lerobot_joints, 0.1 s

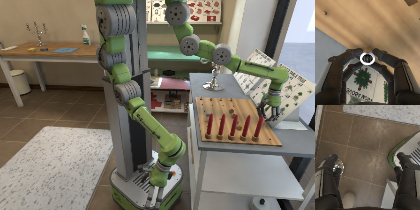R joints 8 -26 49 51 127 102 6, 341 -329 675, -20 -34 -92, -75 66 -8, 126, tips 18 -74 147, 18 74 147, -18 74 147, -18 -74 147. L joints 24 26 39 15 29 -96 -14, 572 413 781, 0 0 -100, -95 33 0, 21, tips 19 18 147, 18 -18 147, -18 -19 147, -18 19 147. Torso joints 726. Base. Camera 696 -677 1379, -57 66 -49, 76 65 -1
{"right_j1.pos": 8.4, "right_j2.pos": -25.5, "right_j3.pos": 49.3, "right_j4.pos": 51.2, "right_j5.pos": 126.7, "right_j6.pos": 102.0, "right_j7.pos": 5.9, "right_grip.pos": 100, "right_thumb_x.pos": 18.4, "right_thumb_y.pos": -73.9, "right_thumb_z.pos": 146.7, "right_index_x.pos": 18.4, "right_index_y.pos": 73.8, "right_index_z.pos": 146.7, "right_middle_x.pos": -18.4, "right_middle_y.pos": 73.7, "right_middle_z.pos": 146.7, "right_ring_x.pos": -18.4, "right_ring_y.pos": -73.7, "right_ring_z.pos": 146.7, "left_j1.pos": 23.7, "left_j2.pos": 26.0, "left_j3.pos": 38.9, "left_j4.pos": 15.2, "left_j5.pos": 29.1, "left_j6.pos": -95.9, "left_j7.pos": -13.7, "left_grip.pos": 16, "left_thumb_x.pos": 18.5, "left_thumb_y.pos": 18.2, "left_thumb_z.pos": 146.7, "left_index_x.pos": 18.4, "left_index_y.pos": -18.4, "left_index_z.pos": 146.8, "left_middle_x.pos": -18.4, "left_middle_y.pos": -18.9, "left_middle_z.pos": 146.5, "left_ring_x.pos": -18.4, "left_ring_y.pos": 18.9, "left_ring_z.pos": 146.7, "t1.pos": 725.6, "forward.pos": 0.0, "left.pos": 0.0, "turn_left.pos": 0.0}

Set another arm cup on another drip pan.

{"right_j1.pos": 8.4, "right_j2.pos": -25.6, "right_j3.pos": 49.3, "right_j4.pos": 51.2, "right_j5.pos": 126.7, "right_j6.pos": 102.0, "right_j7.pos": 5.9, "right_grip.pos": 100, "right_thumb_x.pos": 18.4, "right_thumb_y.pos": -73.8, "right_thumb_z.pos": 146.7, "right_index_x.pos": 18.4, "right_index_y.pos": 73.6, "right_index_z.pos": 146.7, "right_middle_x.pos": -18.4, "right_middle_y.pos": 73.6, "right_middle_z.pos": 146.7, "right_ring_x.pos": -18.4, "right_ring_y.pos": -73.6, "right_ring_z.pos": 146.7, "left_j1.pos": 23.7, "left_j2.pos": 26.3, "left_j3.pos": 37.3, "left_j4.pos": 15.5, "left_j5.pos": 28.2, "left_j6.pos": -94.0, "left_j7.pos": -14.3, "left_grip.pos": 10, "left_thumb_x.pos": 18.5, "left_thumb_y.pos": 13.2, "left_thumb_z.pos": 146.7, "left_index_x.pos": 18.4, "left_index_y.pos": -12.4, "left_index_z.pos": 146.8, "left_middle_x.pos": -18.4, "left_middle_y.pos": -13.9, "left_middle_z.pos": 146.5, "left_ring_x.pos": -18.4, "left_ring_y.pos": 13.9, "left_ring_z.pos": 146.7, "t1.pos": 725.7, "forward.pos": 0.1, "left.pos": 0.1, "turn_left.pos": 0.0}
